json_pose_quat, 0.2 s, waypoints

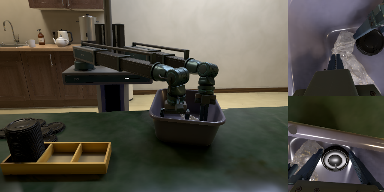R 720 310 23, -1 0 -100, -19 -98 0, 80. L 693 441 36, 31 -10 -94, -33 -94 -1, 2. Camera 1358 133 426, -93 8 -35, 8 100 1
{"right": {"position": [0.720, 0.310, 0.023], "rotation": [0.000, -0.996, 0.094, 0.003], "gripper": 0.080}, "left": {"position": [0.693, 0.441, 0.036], "rotation": [0.025, 0.972, -0.168, 0.164], "gripper": 0.002}}

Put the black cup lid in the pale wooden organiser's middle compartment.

{"right": {"position": [0.720, 0.309, 0.023]}, "left": {"position": [0.693, 0.440, 0.036], "gripper": 0.000}}
